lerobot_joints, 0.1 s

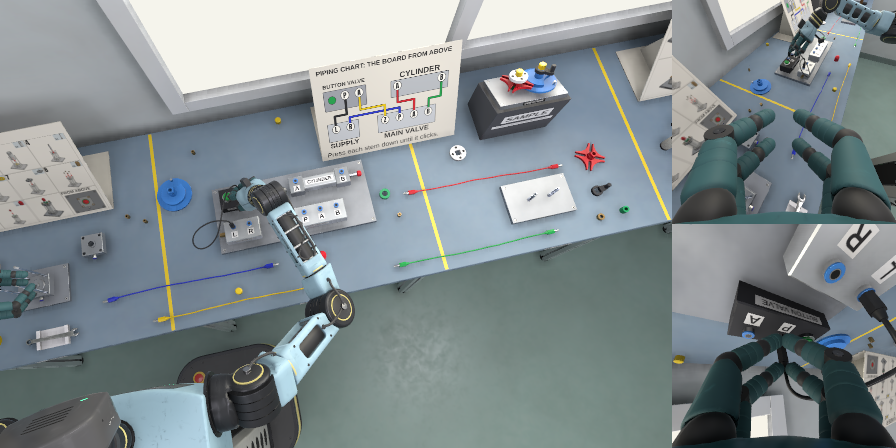R joints 34 43 -26 92 64 -72 -98, 593 -245 90, 44 38 -81, -51 85 12, 0, tips 19 -8 129, 19 5 129, -19 9 130, -19 -8 130. L joints 54 108 -48 130 145 -48 36, 401 234 289, 38 -74 -56, -89 -45 0, 18, tips 19 17 131, 19 -17 131, -19 -17 131, -19 17 131. Torso joints 671. Base. Camera 112 -403 1302, 27 -6 -96, -21 -98 0
{"right_j1.pos": 34.4, "right_j2.pos": 43.3, "right_j3.pos": -26.1, "right_j4.pos": 91.9, "right_j5.pos": 63.9, "right_j6.pos": -72.5, "right_j7.pos": -98.1, "right_grip.pos": 0, "right_thumb_x.pos": 18.6, "right_thumb_y.pos": -8.1, "right_thumb_z.pos": 129.4, "right_index_x.pos": 18.6, "right_index_y.pos": 5.1, "right_index_z.pos": 129.0, "right_middle_x.pos": -18.6, "right_middle_y.pos": 9.5, "right_middle_z.pos": 130.0, "right_ring_x.pos": -18.6, "right_ring_y.pos": -7.5, "right_ring_z.pos": 130.1, "left_j1.pos": 54.3, "left_j2.pos": 107.7, "left_j3.pos": -48.0, "left_j4.pos": 129.8, "left_j5.pos": 144.7, "left_j6.pos": -48.1, "left_j7.pos": 35.7, "left_grip.pos": 16, "left_thumb_x.pos": 18.6, "left_thumb_y.pos": 17.1, "left_thumb_z.pos": 131.0, "left_index_x.pos": 18.6, "left_index_y.pos": -16.9, "left_index_z.pos": 131.0, "left_middle_x.pos": -18.6, "left_middle_y.pos": -17.5, "left_middle_z.pos": 131.1, "left_ring_x.pos": -18.6, "left_ring_y.pos": 17.2, "left_ring_z.pos": 131.1, "t1.pos": 670.7, "forward.pos": 0.0, "left.pos": 0.0, "turn_left.pos": 0.0}

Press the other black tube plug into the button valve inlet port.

{"right_j1.pos": 34.0, "right_j2.pos": 43.0, "right_j3.pos": -26.3, "right_j4.pos": 91.3, "right_j5.pos": 63.7, "right_j6.pos": -71.7, "right_j7.pos": -98.5, "right_grip.pos": 0, "right_thumb_x.pos": 18.6, "right_thumb_y.pos": -6.4, "right_thumb_z.pos": 128.8, "right_index_x.pos": 18.6, "right_index_y.pos": 2.8, "right_index_z.pos": 127.8, "right_middle_x.pos": -18.6, "right_middle_y.pos": 3.3, "right_middle_z.pos": 127.6, "right_ring_x.pos": -18.6, "right_ring_y.pos": -1.1, "right_ring_z.pos": 127.1, "left_j1.pos": 54.2, "left_j2.pos": 107.5, "left_j3.pos": -47.8, "left_j4.pos": 129.7, "left_j5.pos": 144.5, "left_j6.pos": -48.1, "left_j7.pos": 35.9, "left_grip.pos": 16, "left_thumb_x.pos": 18.6, "left_thumb_y.pos": 16.7, "left_thumb_z.pos": 131.0, "left_index_x.pos": 18.6, "left_index_y.pos": -16.5, "left_index_z.pos": 131.4, "left_middle_x.pos": -18.6, "left_middle_y.pos": -17.4, "left_middle_z.pos": 131.1, "left_ring_x.pos": -18.6, "left_ring_y.pos": 17.1, "left_ring_z.pos": 131.0, "t1.pos": 670.6, "forward.pos": 0.0, "left.pos": 0.1, "turn_left.pos": 0.0}
